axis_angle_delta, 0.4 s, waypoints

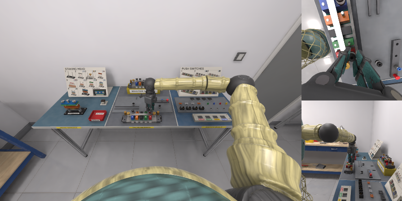R 682 -105 95, 0 0 -100, 80 -60 0, 19. Head -10 42. Camera 133 -15 686, 73 -13 -67, -17 -99 0

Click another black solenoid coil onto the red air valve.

position: 0.0 0.0 -1.0; rotation: 0.46 -0.89 0.02 0.5; gripper: 1.1
